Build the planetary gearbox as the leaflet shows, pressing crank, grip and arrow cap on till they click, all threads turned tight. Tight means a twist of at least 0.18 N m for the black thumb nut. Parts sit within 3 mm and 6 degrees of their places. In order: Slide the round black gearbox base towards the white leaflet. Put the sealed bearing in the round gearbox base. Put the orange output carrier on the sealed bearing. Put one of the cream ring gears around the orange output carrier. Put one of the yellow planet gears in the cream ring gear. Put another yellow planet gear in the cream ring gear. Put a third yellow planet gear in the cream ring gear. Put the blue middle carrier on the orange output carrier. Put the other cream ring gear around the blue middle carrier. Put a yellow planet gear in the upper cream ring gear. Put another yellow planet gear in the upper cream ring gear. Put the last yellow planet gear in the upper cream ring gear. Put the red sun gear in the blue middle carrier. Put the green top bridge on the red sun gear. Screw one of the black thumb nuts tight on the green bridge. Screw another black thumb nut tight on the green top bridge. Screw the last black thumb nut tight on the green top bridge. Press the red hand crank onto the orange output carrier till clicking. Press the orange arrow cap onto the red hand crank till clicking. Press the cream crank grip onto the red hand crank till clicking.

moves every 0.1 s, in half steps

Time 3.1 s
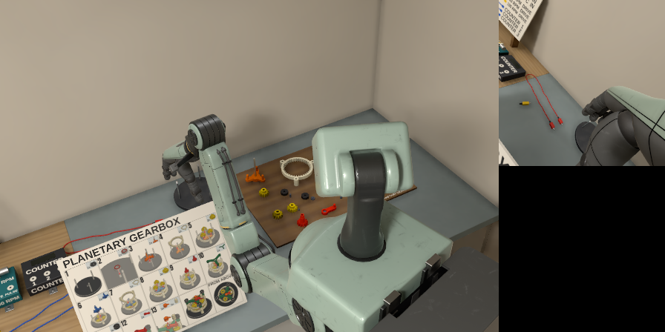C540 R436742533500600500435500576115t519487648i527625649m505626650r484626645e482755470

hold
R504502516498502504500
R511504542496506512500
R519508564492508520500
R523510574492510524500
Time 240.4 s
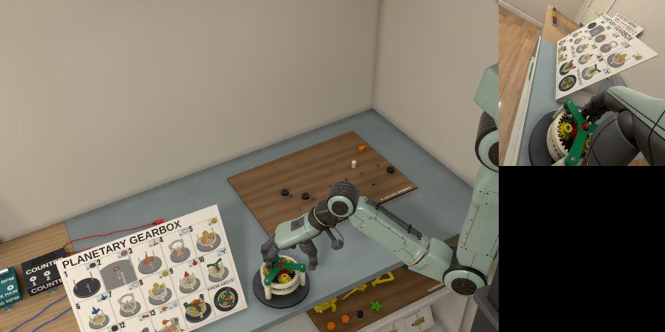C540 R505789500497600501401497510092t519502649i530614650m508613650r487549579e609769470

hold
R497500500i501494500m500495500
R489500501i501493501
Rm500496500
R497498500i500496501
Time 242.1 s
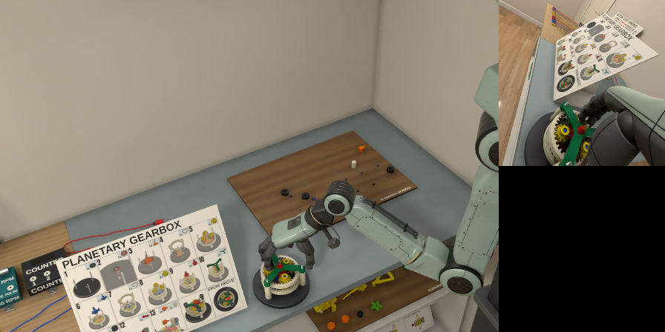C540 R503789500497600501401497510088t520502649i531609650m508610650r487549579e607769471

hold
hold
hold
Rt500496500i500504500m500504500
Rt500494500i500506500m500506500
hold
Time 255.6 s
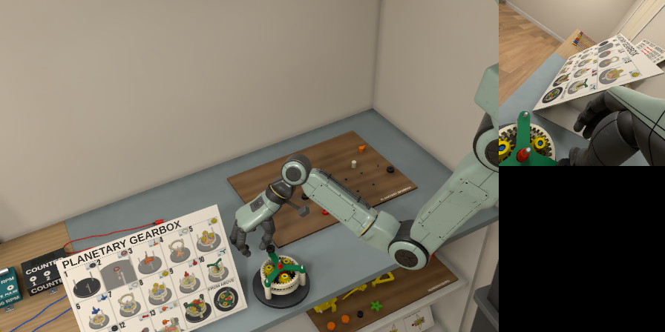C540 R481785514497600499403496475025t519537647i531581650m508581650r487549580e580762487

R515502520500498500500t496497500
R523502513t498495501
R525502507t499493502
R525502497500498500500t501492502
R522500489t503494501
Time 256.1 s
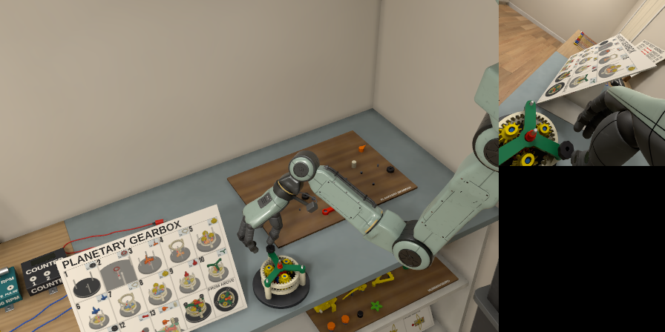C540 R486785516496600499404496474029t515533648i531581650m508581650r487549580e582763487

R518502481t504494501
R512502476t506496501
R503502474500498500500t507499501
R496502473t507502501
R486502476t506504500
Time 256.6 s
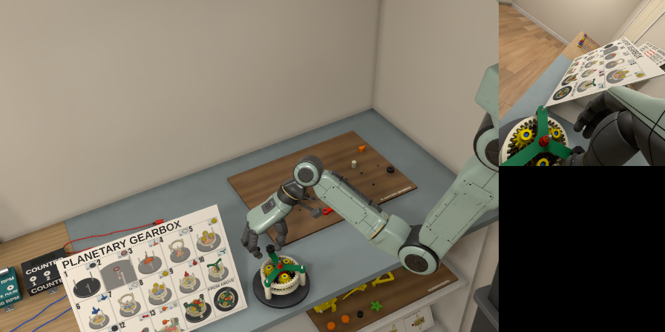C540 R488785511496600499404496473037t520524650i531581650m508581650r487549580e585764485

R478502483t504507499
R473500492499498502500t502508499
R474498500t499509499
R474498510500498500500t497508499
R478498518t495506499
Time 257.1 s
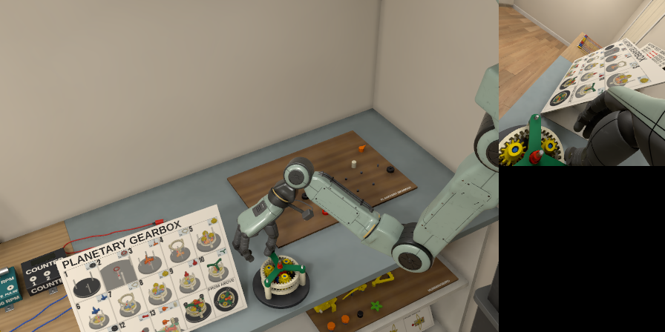C540 R482785510497600498404497472028t526534649i531581650m508581650r487549580e581763486

R488500524t493503499
R494500523t492500499
R498500512499498502500t495498500
Rt497496500
Rt498495501
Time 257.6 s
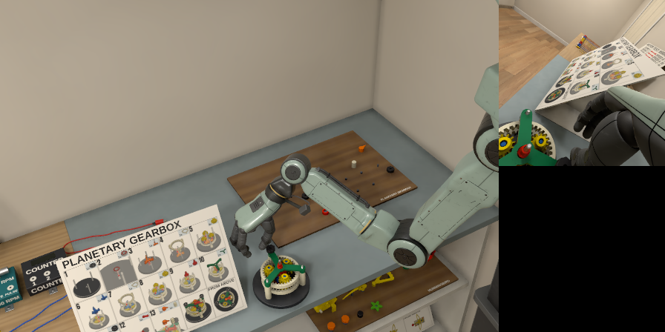C540 R481785513496600498404496471025t518537647i531581650m508581650r487549580e579762488

Rt499494501
R503500505t500494501
R508500512t500493501
R515500517
R522500515t500491502
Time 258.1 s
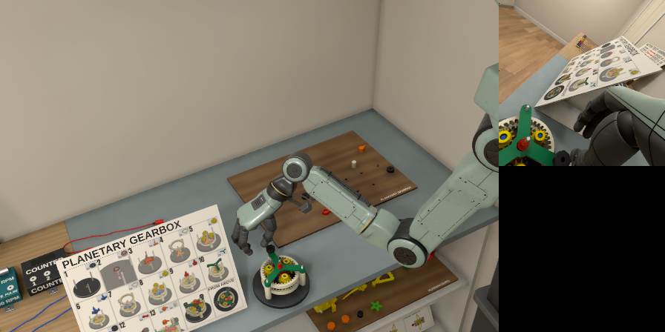C540 R482785516496600498404496471027t517535648i531581650m508581650r487549580e580762488

R525500507t501491502
R527502498t503491502
R524502489
R519502482t505495501
R513502477t506499500
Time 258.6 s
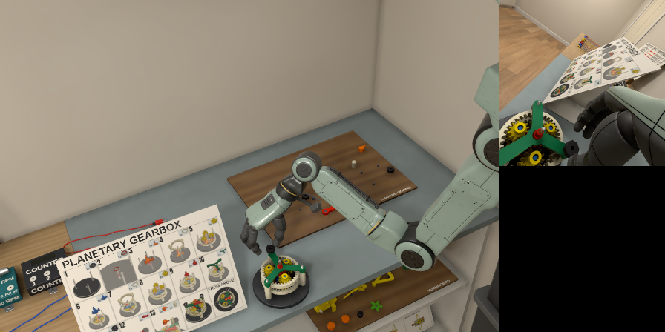C540 R488785514496600498404496471037t518525650i531581650m508581650r487549580e584763487

R504502475t505502500
R494500475t503504500
R486500479t502506500
R481500485t500507499
R478500492t499507499
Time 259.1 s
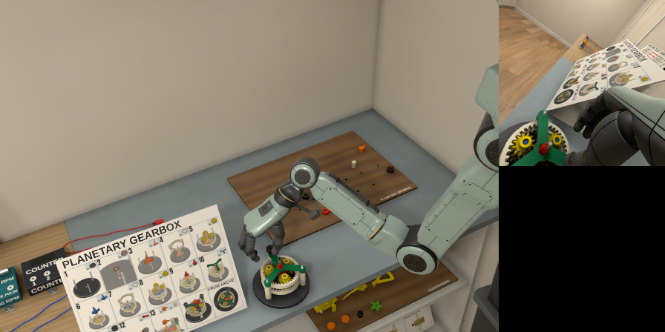C540 R486785509496600498404496471036t523526650i531581650m508581650r487549580e584764485

R474500500t498508498
R474500510t496508498
R479500519
R487500526t494503499
R497500526t496499500
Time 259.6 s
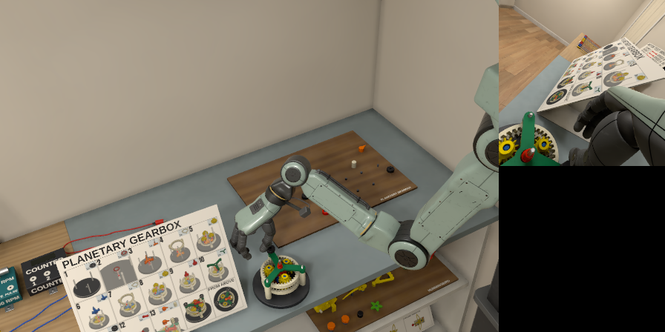C540 R481785512496600498404496471026t519536647i531581650m508581650r487549580e580762487

R505500522t499497501
R512500520t499494502
R519500518t499492502
R525500510t499490502
R528500500t501491502
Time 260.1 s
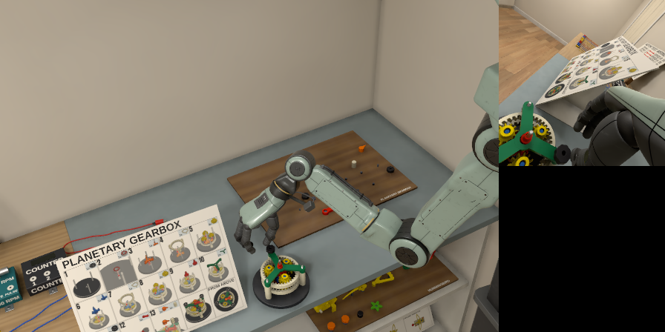C540 R484785517496600498404495471027t516535648i531581650m508581650r487549580e581762488

R527502491t502490502
R521504483t504492501
R516504477t505495501
R508504473t506498500
R497502475t506502500
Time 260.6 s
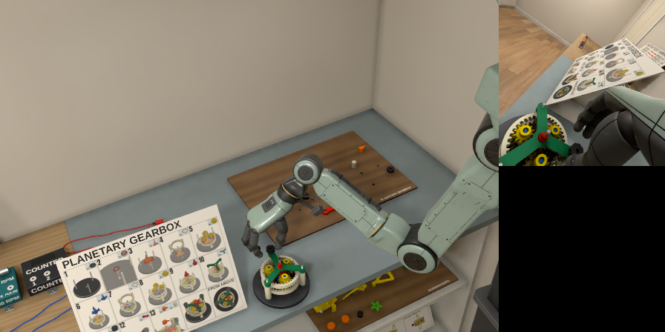C540 R489785512496600498404496471037t520525650i531581650m508581650r487549580e585764485

R488500477t503504499
R482500481t502506499
R478500490t500508499
R476500498t499508499
R475500508t497508499
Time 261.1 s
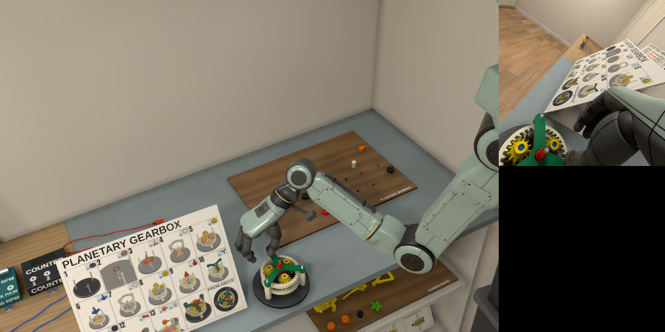C540 R483785508497600498404496471032t525530649i531581650m508581650r487549580e583763485

R479500517t496507499
R487502523t494504499
R494502526t493501500
R503500525t497498500
R511500522t498496501
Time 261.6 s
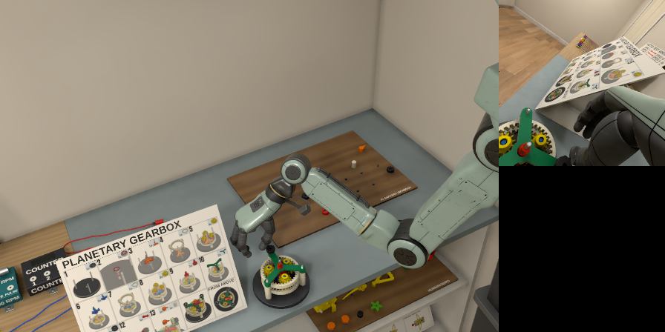C540 R481786514496600498404496471023t520538647i531581650m508581650r487549580e579762488

R519500518t498493501
R524500512t499492502
R526500503t500491502
R524502496t502491502
R515502494t503491501
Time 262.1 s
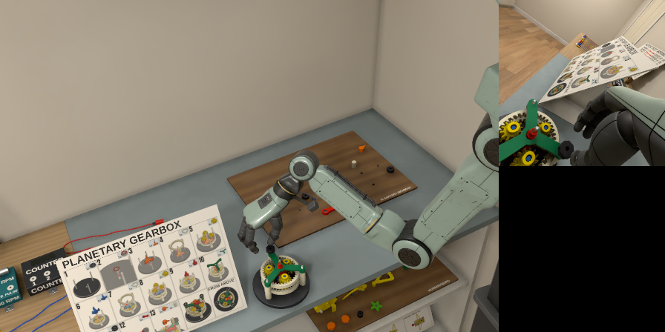C540 R486785516496600498404495471030t515532649i531581650m508581650r487549580e582763488

Rt504493501
Rt505496501
Rt505499500
R504502495t505501500
R509502489t505503500
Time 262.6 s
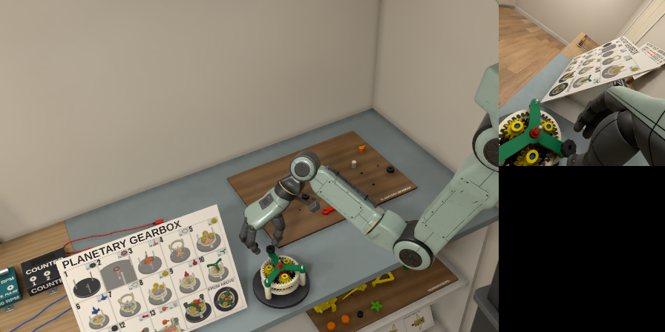C540 R487786516496600498404496471036t519526649i531581650m508581650r487549580e583763487

R511500480t505504500
R506500477t504505500
R499500476t503506499
R490500477t502507499
R483500479t501508499
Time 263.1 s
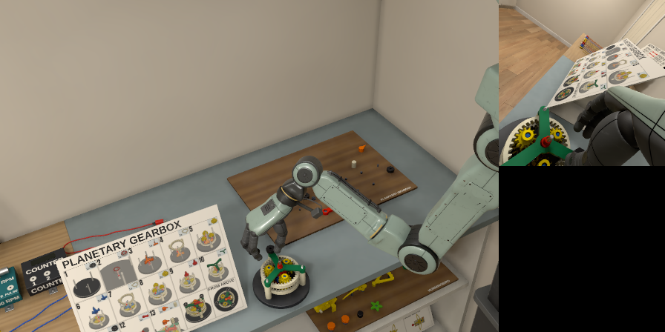C540 R488786510496600498404496471035t522527649i531581650m508581650r487549580e585764485

R477500487t500509499
R475500496t499509498
R476500504t498508498
R477498512t496505499
R482498519t495502500
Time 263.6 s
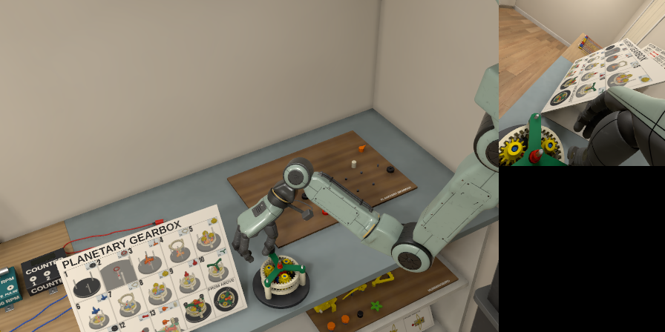C540 R482786510497600498404496471025t521537648i531581650m508581650r487549580e581763486

R488498518t496498500
R494500511t499495501
hold
Rt500495501
hold
R500502500t500494501
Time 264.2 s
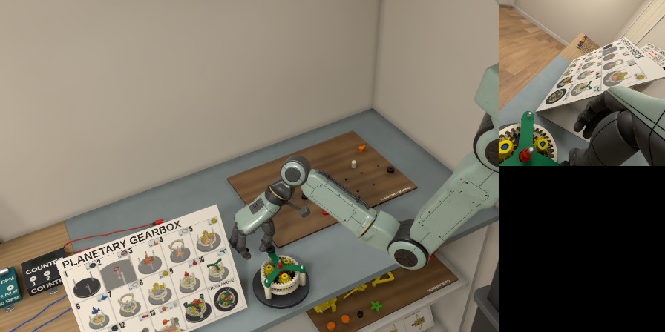C540 R480786512496600498404496471027t520535648i531581650m508581650r487549580e579762487

R491506498
R488508503t499494501
R493506518t499495501
R503502528
R515500530t500501500
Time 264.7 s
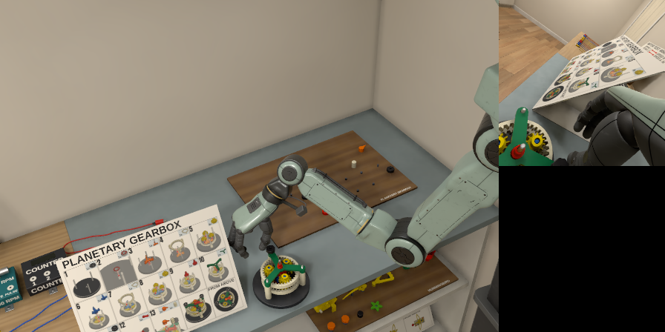C540 R479787515496600498404496471033t519529649i531581650m508581650r487549580e578761489

R524498524
R530498514t500503499
R532500505
R532500495t500501500
R530502485501500498500t500499500i500501500m500502500
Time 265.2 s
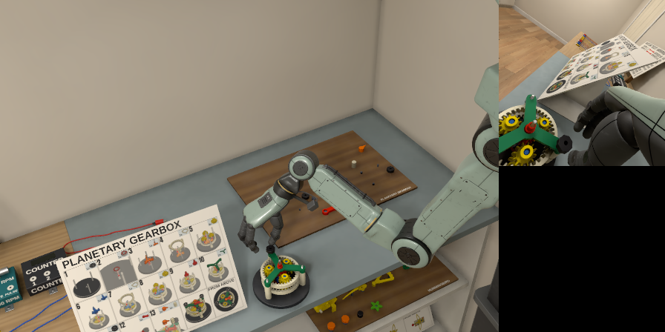C540 R487787518496600498404496471030t519531649i531581650m508581650r487549580e583763488

R526502480501500496500
R519502479502494494500m500501500
R508500486501480496500
R501500496500466497500
R499500502500454500500
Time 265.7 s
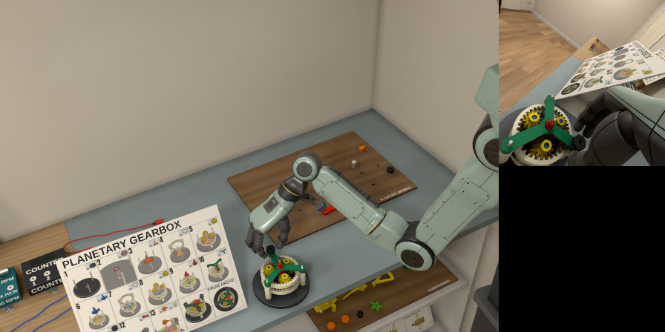C540 R491787514499600499409499458033t519530649i531582650m508582650r487549580e583763488

R500500503500448500500
R500500503500446500500
R499498502500448500500
R500498500498456499500
R500500500498468499500
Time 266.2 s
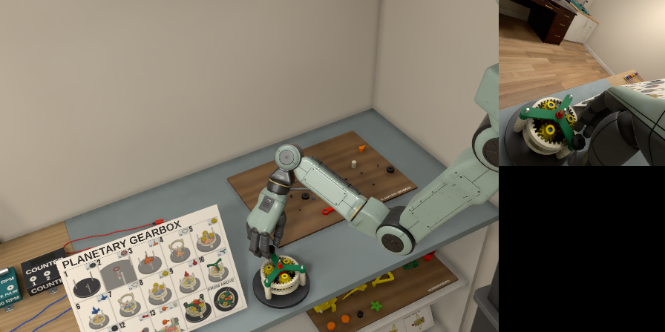C540 R491787515499600499440499420033t519530649i531582650m508582650r487549580e573757496

hold
R500500500500498500500
hold
R500498500500500500500
R500500500t500503500i500496500m500498500
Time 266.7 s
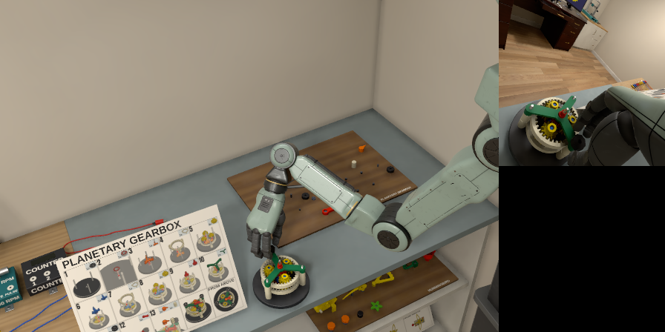C540 R491787515499600499445498416033t519530649i531582650m508582650r487549580e571756497

Rt500505500i500494500m500496500
Rt500505500i500494500m500496500
Rt500504500i500493499m500495500
Rt500504500i500494499m500495500
Rt500499500i500499500m500495500
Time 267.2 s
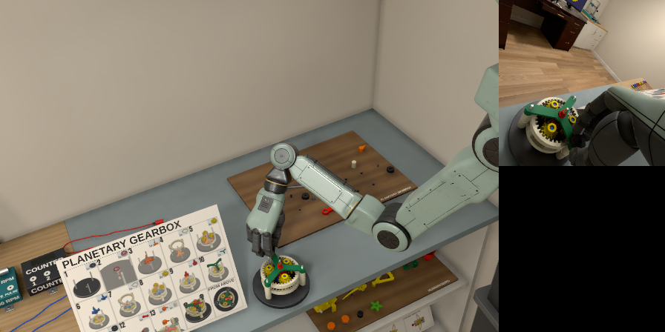C540 R491787515499600499445498416020t519535649i531574650m509575650r487549580e571756497

Rm500495500
Rt501505499i499497499m500499499
Rt501515497i499493498m499495498r500500498
Rt502523493i498489496m499491495r500500496
Ri498489496
Rt502522493i498488496m499489496r500500496
Rr500500497
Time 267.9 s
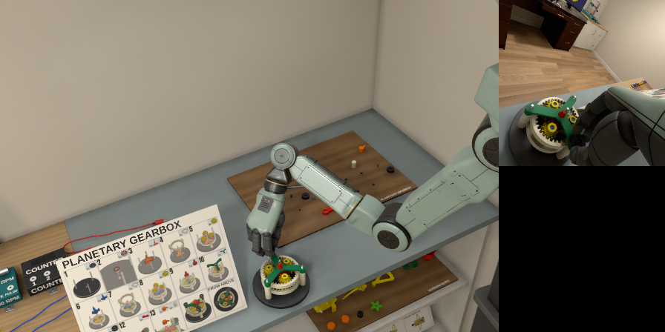C540 R491787515499600499445499416016t519538648i531573650m508573649r487549575e571756497

Rt502522493i498488496r500500497
Rt502523492r500501497
R500498500500506500500t502524492i498487496m500489495r500501497
R500498500500520500500r500501497
R500498500501530498500t502525492r500501497
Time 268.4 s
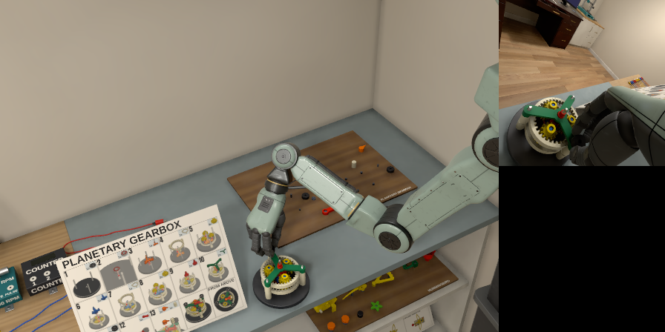C540 R491787515499600499440499420016t519538649i532572650m508573650r487550570e573757496

R500498500501536498500t503525491
R500498500502536501500
R500498500502536501500r500501499
R500498500500536500500
R500498500500536500500
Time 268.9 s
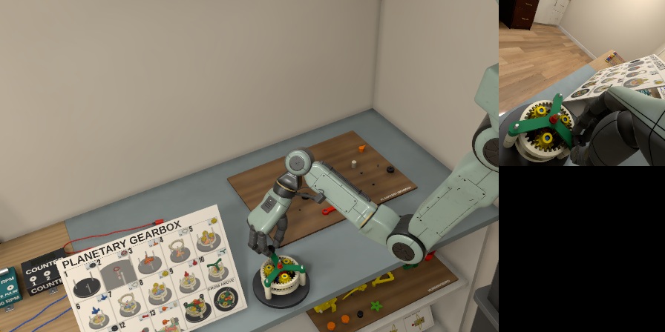C540 R491787514500600499416499446016t518538648i532571650m508574650r487551568e580761490

R499498502500536500500
R500498500502536501500t504523492i497489496
R500498500502536501500t504518494i497491497m500491496
R500498500500536500500
R499498502500536500500t504518495i498492497
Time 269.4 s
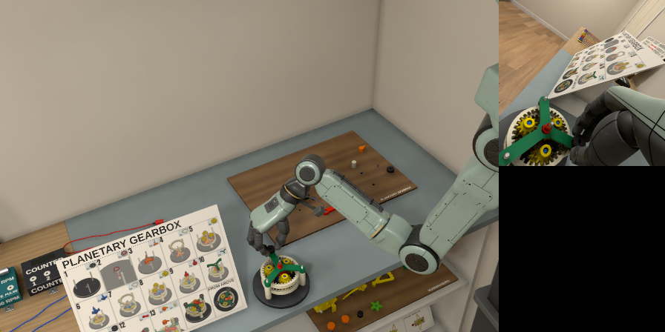C540 R491787514499600499403499478016t518538648i531572650m508574650r487551567e587764484

R500498500502536501500t503518495
R500498500502536501500t503519494i498490497
R500498500500536500500t503518495i498491497m499492497
R500498500500534500500
R500498500500534500500
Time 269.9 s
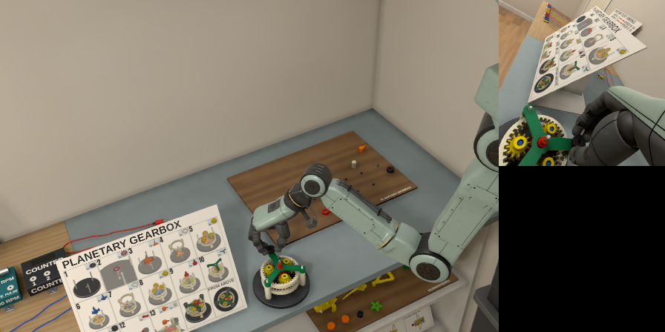C540 R491787514499600500401499512017t519537649i531572650m508573650r487551567e591766479

R502498501501536498500
R502500501501536498500
R500498500502530501500t502519494i498490497
R500498500502516501500
Rt502518495i498491497
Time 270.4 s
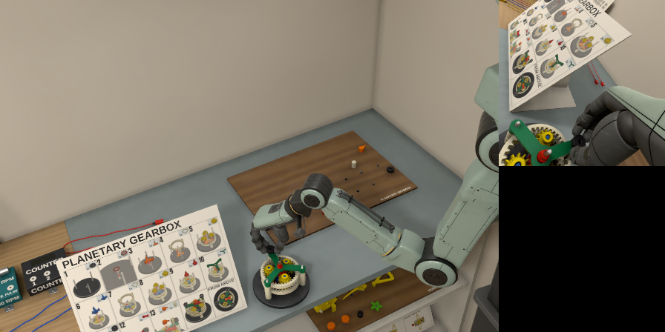C540 R491787514499600500408499539016t519537649i531572650m508574650r487551567e593767476

Rt503519494i498490497
Rt503522493i498489496m500490496
R502498501500506500500t504526491i498487495m500489495
R502498501500520500500
R500498500500532500500
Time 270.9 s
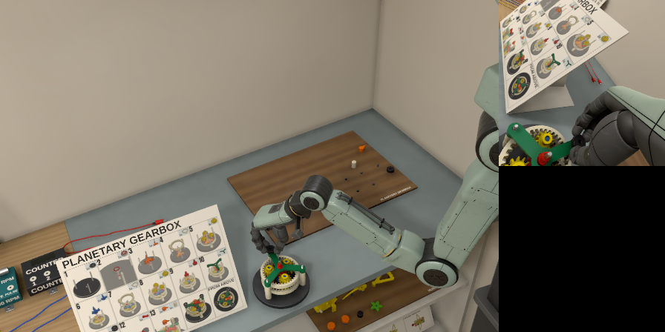C540 R491787514499600500411499546016t519538649i531571650m508574650r487551567e593767476

R500498500500538500500t503524492i498489496
R502498501500538500500t503519494i498491497m499491496
R502498501501536498500t504522493i498490497m499490496
R500498500500536497500t504524492i497489496m499489495
R502498501498536499500t504525491i497488495
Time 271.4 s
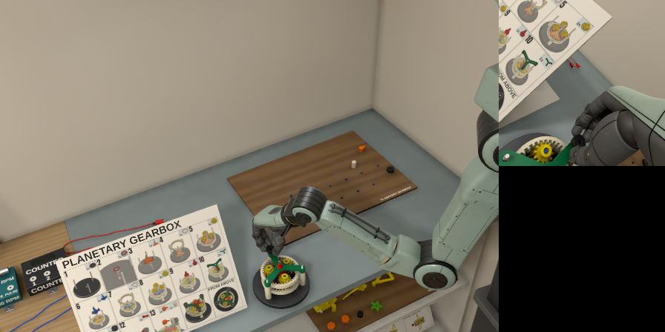C540 R491787514500600501433499574016t518538649i531571650m508574650r487551567e590766474

R502498501500536500500
R502498501501538498500t504523492i498489496m500490496
R502498501501538498500t504525491i498488495m500489495
R502498501500536500500
R502498501500536500500t503520494i498490497m500491497
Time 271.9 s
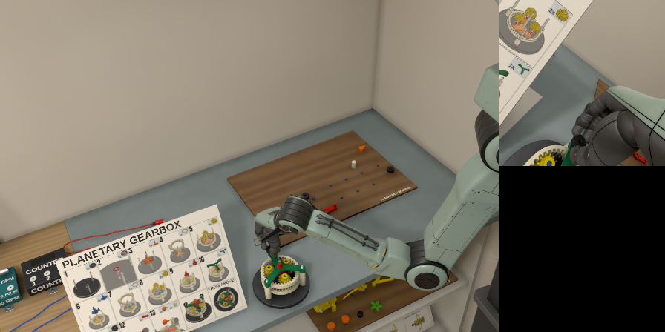C540 R491787514499600501464499593015t519538648i531571649m508574649r487551567e584765473

R502498501500538500500
R502498501500532500500m500491496
hold
R500498500500504497500t504523492i497489496m499490495
Rt504521493i498490496m499491496
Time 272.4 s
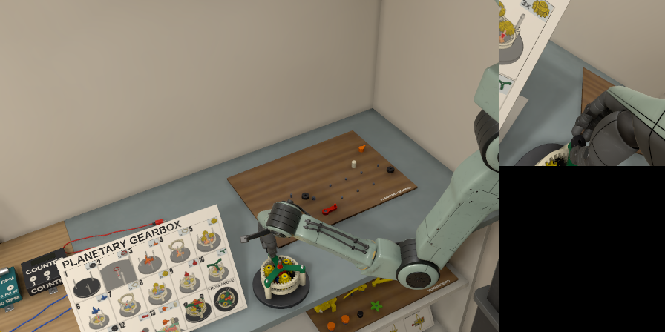C540 R491787514500600501485499599016t518538649i531571650m508574650r487551567e579763473

R502498501t504523492i498489496m499490496
R502498501500504500500t504522493i498490496
R502498501500514500500t504524492i497489496m500489496
R502498501500524500500t505525491i497488496m500489495
R502498501500526500500
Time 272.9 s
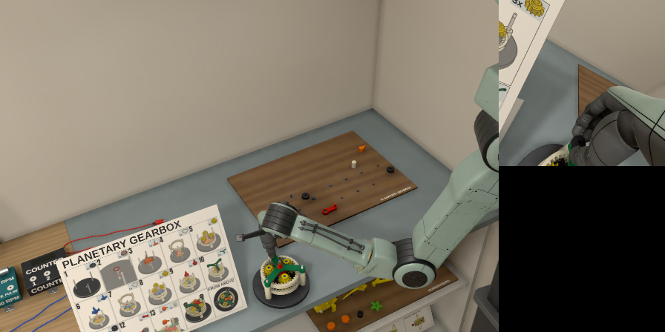C540 R491787514500600501495499600016t518538649i531571650m508574650r487551567e576762473

R502498501500522500500
R502498501500512500500
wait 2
Rt503516495i499493497m499493497
Rt500503500i500499500m500499500
Rt500499500i500501500m500501500
hold
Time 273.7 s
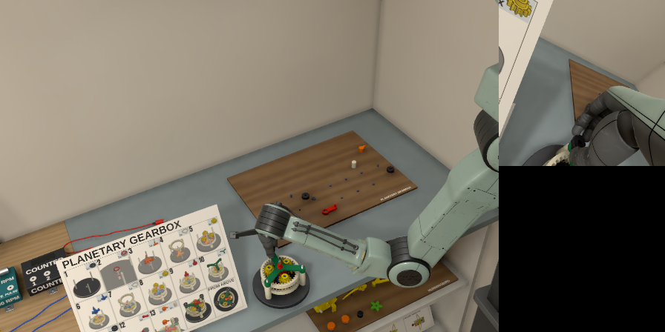C540 R491787514500600501505499600020t518535649i531573650m508575650r487551567e573761473

Ri499501500m500501500
Rt500500499i500501500m500501500
Rt500497500i500504500m500504500
Rt501493500i500510500m500507500r500498505
Rt501494500i500508500r500499506
Rt501498500r500499506
